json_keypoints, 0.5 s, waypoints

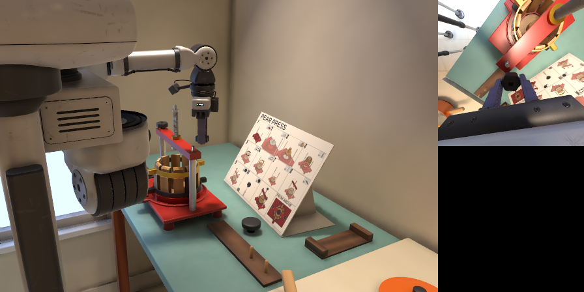R 575 301 1033, 0 1 -100, 56 83 1, 36. Base. Camera 106 -592 1349, 48 82 -32, 87 -50 2
{"arm": {"points": [574.2, 299.6, 1153.3, 559.0, 277.1, 1033.0, 590.5, 324.0, 1033.5]}, "base": [0.0, 0.0, 0.000]}

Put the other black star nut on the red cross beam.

{"arm": {"points": [559.8, 307.2, 1151.5, 554.6, 299.7, 1031.4, 566.2, 316.5, 1031.6]}, "base": [-0.2, 0.9, 0.000]}
